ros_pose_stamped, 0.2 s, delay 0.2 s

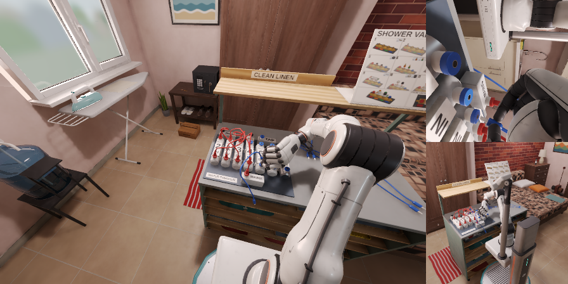R 539 49 973, 13 80 -58, -99 16 0, 0, tips 28 51 154, 27 79 157, 9 64 88, -15 62 78, -32 60 71. Base. Head 14 43. Camera 22 175 1541, 71 17 -69, 23 -97 0
pose: {position: {x: 0.5393, y: 0.0490, z: 0.9727}, orientation: {x: -0.577, y: 0.677, z: 0.295, w: 0.350}}
gripper: {position: 0.0000}
thumb: {thumb_x: 0.0281, thumb_y: 0.0513, thumb_z: 0.1544}
index: {index_x: 0.0265, index_y: 0.0787, index_z: 0.1568}
middle: {middle_x: 0.0091, middle_y: 0.0641, middle_z: 0.0878}
ring: {ring_x: -0.0148, ring_y: 0.0619, ring_z: 0.0784}
little: {little_x: -0.0317, little_y: 0.0603, little_z: 0.0713}
base: {forward: 0.0000, left: 0.0000, turn_left: 0.000}
head: {pan: 0.236, tilt: 0.757}

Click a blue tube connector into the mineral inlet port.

pose: {position: {x: 0.5371, y: 0.0488, z: 0.9657}, orientation: {x: -0.588, y: 0.667, z: 0.273, w: 0.367}}
gripper: {position: 0.0002}
thumb: {thumb_x: 0.0294, thumb_y: 0.0733, thumb_z: 0.1419}
index: {index_x: 0.0297, index_y: 0.0597, index_z: 0.1452}
middle: {middle_x: 0.0091, middle_y: 0.0641, middle_z: 0.0887}
ring: {ring_x: -0.0150, ring_y: 0.0615, ring_z: 0.0788}
little: {little_x: -0.0308, little_y: 0.0598, little_z: 0.0718}
base: {forward: -0.0002, left: 0.0001, turn_left: 0.000}
